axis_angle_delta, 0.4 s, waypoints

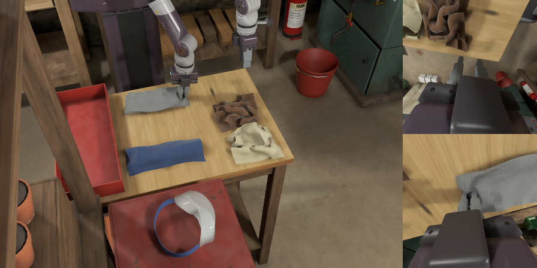R 408 125 814, -2 -9 -100, -8 -99 9, 9. L 450 348 957, 3 0 -100, -100 0 -3, 31. Base. Camera 1572 -66 1874, -66 15 -74, 24 97 -3

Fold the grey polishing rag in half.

right position: -0.1 -0.4 -0.2; rotation: -0.70 0.39 -0.60 0.6; gripper: 0.3
left position: 0.0 0.0 0.0; rotation: -0.11 0.63 -0.77 0.1
base: 0.0 -0.1 0.0
